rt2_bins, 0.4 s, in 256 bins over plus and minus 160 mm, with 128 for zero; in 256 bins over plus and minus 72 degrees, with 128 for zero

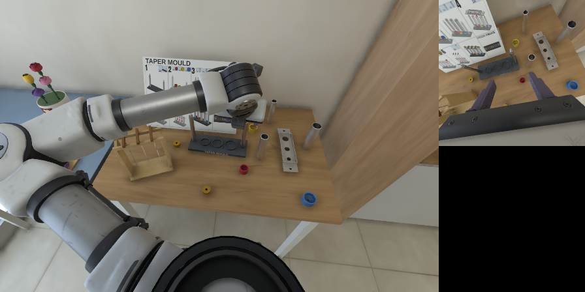R 680 -12 1064, 55 -7 -83, -12 -99 0, 70. Base. Head 6 50. Camera 247 8 1458, 64 7 -77, 10 -99 0

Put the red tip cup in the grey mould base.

0 133 118 55 129 136 131 130 128 128 128 128 128
